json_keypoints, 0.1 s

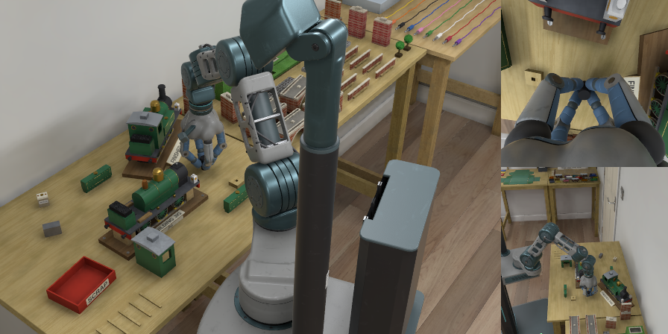R 410 -415 38, 0 0 -100, 67 -74 0, 12, tips 0 -16 157, 16 0 157, 0 15 157, -15 0 157. Base. Camera -258 888 1121, 30 -74 -60, -93 -37 -1
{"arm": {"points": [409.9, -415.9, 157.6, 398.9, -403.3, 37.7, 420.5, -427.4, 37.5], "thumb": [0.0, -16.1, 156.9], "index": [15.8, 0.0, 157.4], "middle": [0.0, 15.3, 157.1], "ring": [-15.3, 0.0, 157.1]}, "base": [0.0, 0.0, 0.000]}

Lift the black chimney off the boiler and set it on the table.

{"arm": {"points": [408.6, -415.5, 148.5, 402.1, -408.3, 28.4, 415.6, -423.5, 28.5], "thumb": [0.0, -8.1, 153.3], "index": [-0.2, -1.0, 149.2], "middle": [0.0, 1.2, 149.9], "ring": [-0.3, -1.0, 149.1]}, "base": [-0.1, 0.0, 0.000]}
